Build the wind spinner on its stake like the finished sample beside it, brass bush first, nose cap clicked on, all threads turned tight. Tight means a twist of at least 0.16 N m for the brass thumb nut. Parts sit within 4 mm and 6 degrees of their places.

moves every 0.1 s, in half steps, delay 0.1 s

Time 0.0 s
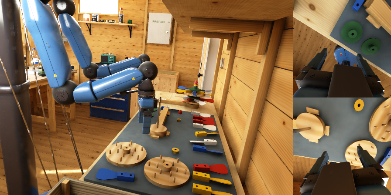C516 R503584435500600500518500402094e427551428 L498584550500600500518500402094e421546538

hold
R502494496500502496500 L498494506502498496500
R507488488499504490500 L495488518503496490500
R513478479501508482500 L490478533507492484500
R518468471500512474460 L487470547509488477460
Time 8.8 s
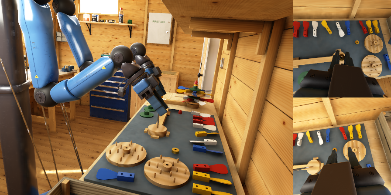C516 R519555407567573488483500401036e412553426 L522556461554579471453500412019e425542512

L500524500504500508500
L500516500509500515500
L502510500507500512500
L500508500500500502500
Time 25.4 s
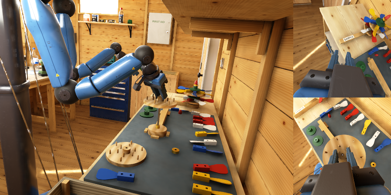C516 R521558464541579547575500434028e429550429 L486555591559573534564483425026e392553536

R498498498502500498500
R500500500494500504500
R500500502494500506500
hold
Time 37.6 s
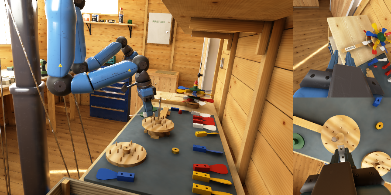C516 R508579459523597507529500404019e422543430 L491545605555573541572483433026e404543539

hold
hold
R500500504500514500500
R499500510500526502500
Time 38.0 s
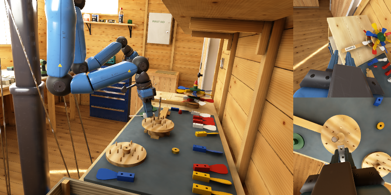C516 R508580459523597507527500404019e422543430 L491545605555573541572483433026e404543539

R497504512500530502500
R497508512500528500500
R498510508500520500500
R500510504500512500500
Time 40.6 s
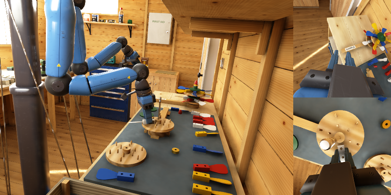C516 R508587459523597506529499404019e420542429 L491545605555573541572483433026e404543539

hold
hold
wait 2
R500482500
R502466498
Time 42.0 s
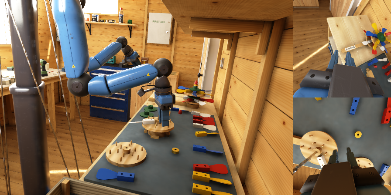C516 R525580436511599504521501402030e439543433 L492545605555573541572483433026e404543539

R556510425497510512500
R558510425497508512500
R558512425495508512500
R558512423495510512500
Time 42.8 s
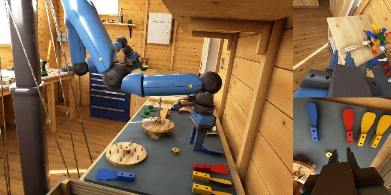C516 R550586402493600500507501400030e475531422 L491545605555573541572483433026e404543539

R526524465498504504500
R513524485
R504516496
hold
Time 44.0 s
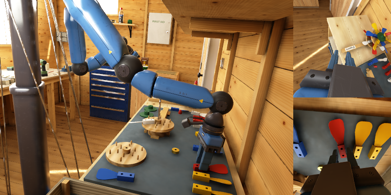C516 R554600396489599500502500400030e486522417 L491545605555573541572483433026e404543539

R500512500
hold
hold
hold
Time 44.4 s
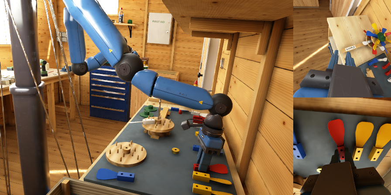C516 R555601396490599500502500400019e487521417 L491545605555573541572483433026e404543539

R498490500
R498472502
R495456514500492502500
R490452530500480502500
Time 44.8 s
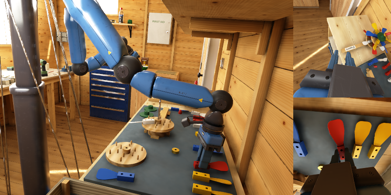C516 R554597396490599500503500400019e485523417 L492545605555573541572483433026e404543539

R484462541502470500500
R481474549504466500500
R481482553502464500500
R481486553502462500500
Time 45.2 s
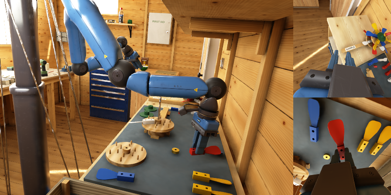C516 R551590406490599499525501403019e480528422 L491545605555573541572483433026e404543539

R479486553504462500500
R481484553504464500500
R481484553504464500500
R481484555504464500500
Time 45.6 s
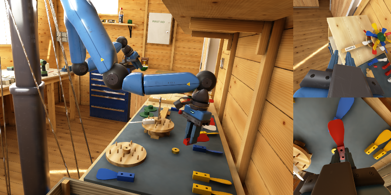C516 R547586418491600498552503415019e474532427 L492545605555573541572483433026e404543539

R481484555504464498500
R481486555504464498500
R481486555504464500500
R479486555504464500500
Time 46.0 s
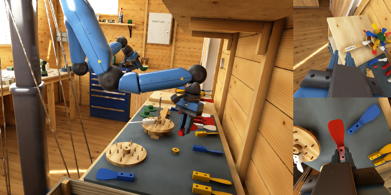C516 R543583430492600498574505432019e469535432 L491545605555573541572483433026e404543539

R481486553504462500500
R481486553504462498500
R483486553502464498500
R483486551502464498500
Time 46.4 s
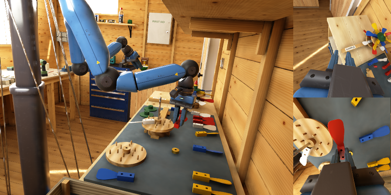C516 R539580442494600499590505456019e465536435 L491545605555573541572483433026e404543539

R487488549504464498500
R489488550504464498500
R489488552502464496500
R487488551502464496500
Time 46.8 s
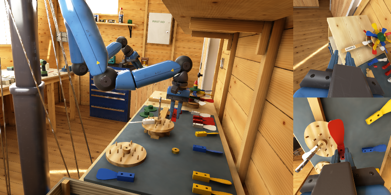C516 R536577453496600499598504483019e463537438 L491545605555573541572483433026e404543539

R483490551504464496500
R481492551504464498500
R477494551504464498500
R474494549506464498500
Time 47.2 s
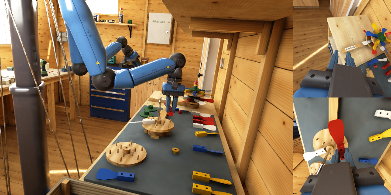C516 R532575465498600500599502511019e460538441 L491545605555573541572483433026e404543539

R470498543504462496500
R466500536502464496500
R461502526498464496500
R459502514496464496500
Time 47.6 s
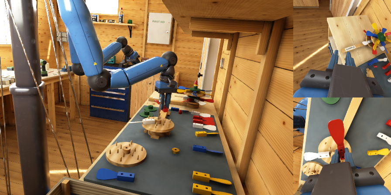C516 R525575474501600502592499539019e455539443 L491545605555573541572483433026e404543539

R458504500494464496500
R458504490492466496500
R461506482490470494500
R467510480488474495500
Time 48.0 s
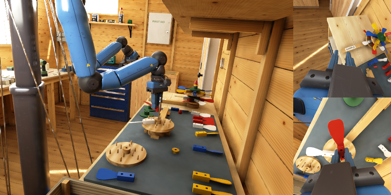C516 R516576473505600498578498562019e447541441 L491545605555573541572483433026e404543539

R477516485492482498500
R487520489496490498500
R494514496498494498500
hold
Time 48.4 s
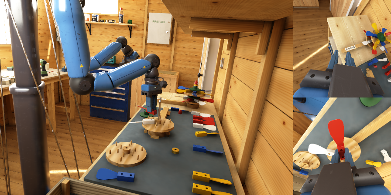C516 R511579470507599493570500571019e440542438 L491545605555573541572483433026e404543539

hold
hold
hold
R500508498498500500500
R498518496498500498500
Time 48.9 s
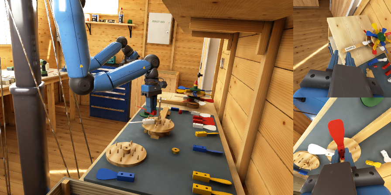C516 R511580470508599493570500572019e439542437 L491545605555573541572483433026e404543539

R498520498
R500518500
R500518500
R498518500
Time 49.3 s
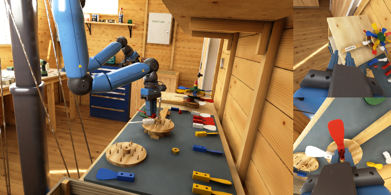C516 R511584470509599492570500572019e438543437 L491545605555573541572483433026e404543539

R500516500
R500512500500500500511
R500506500
hold
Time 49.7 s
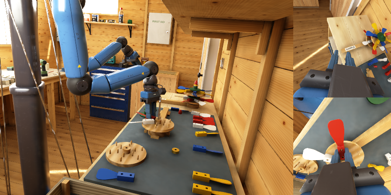C516 R511587470509599492570500572019e437543437 L491545605555573541572483433026e404543539

hold
hold
hold
R500482500
R500460500
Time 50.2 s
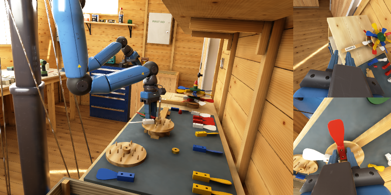C516 R511587470508599492570500572030e437543436 L491545605555573541572483433026e404543539

R506438498504506494500
R512422499509510488500
R516414495513516483500
R516414491515522481500
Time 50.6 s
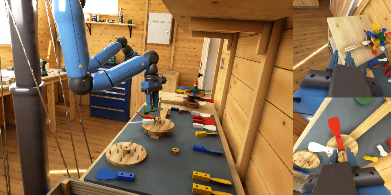C516 R513572470515599496573492568030e439543437 L491545605555573541572483433026e404543539

R513424487515526481500
R513434483515526481500
R515448473515528481500
R522462467515528483500
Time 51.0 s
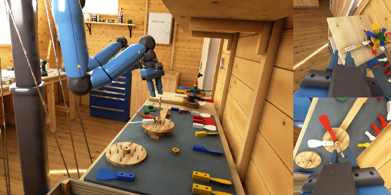C516 R516556466529596503582473550030e438543436 L491545605555573541572483433026e404543539

R528474459515528485500
R530482453515530485500
R535486450515532485500
R537488450515530485500
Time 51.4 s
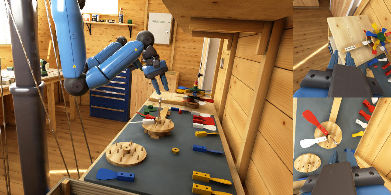C516 R522551457542591506587458527030e436543434 L491545605555573541572483433026e404543539

R537490450515530485500
R537490450513530485500
R539490450513530485500
R539492448515532487500
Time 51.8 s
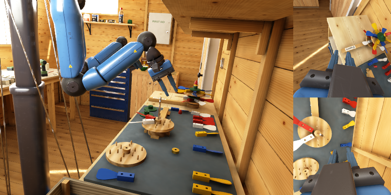C516 R531548446553584505585447501030e434543433 L491545605555573541572483433026e404543539

R539492448515532487500
R539490448513530485500
R537492448513528485500
R532492452513528487500
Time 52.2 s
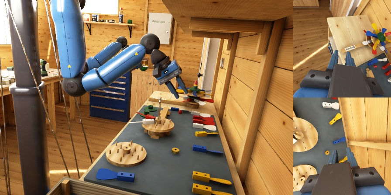C516 R540547434563578501576439476030e435543433 L491545605555573541572483433026e404543539

R526492459511524489500
R519494471508516492500
R511496485504508496500
hold
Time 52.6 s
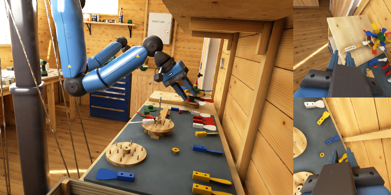C516 R545545426568574497567437460030e436543432 L491545605555573541572483433026e404543539

R500500500
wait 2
B500501495
B500503487
B500506477
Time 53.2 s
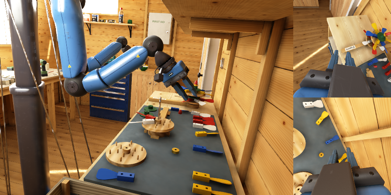C516 R545545425568573496566437460030e436543432 L492545604555573540572483432026e404543539

B500509469
B501511460
B501513452
B501515445
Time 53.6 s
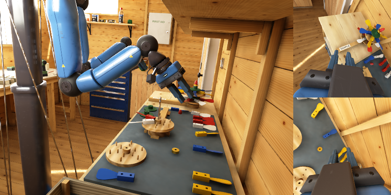C516 R539545415567573490562437454030e431543432 L502545598559573535565483426026e409543542

B501516439
B501517433
B501519428
B501520425
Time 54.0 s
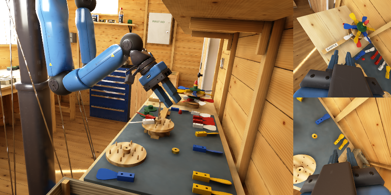C516 R523545397564573477552437443030e421543433 L522545583564573524550483415026e419543545

B502520422
B502521421
B501521420
B501521421
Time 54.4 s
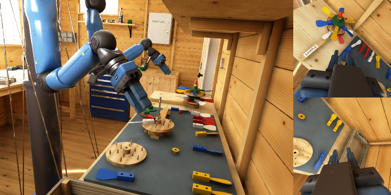C516 R498545378557573463537437432030e408543437 L541545559568573508529483406026e433543547

B502520423
B502519426
B501518430
B501517435
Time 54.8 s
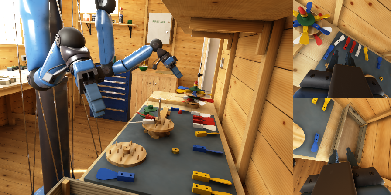C516 R470545365546573450520437425030e396543445 L555545532568573491505483402026e447543545

B501516441
B501514448
B500512455
B500509463
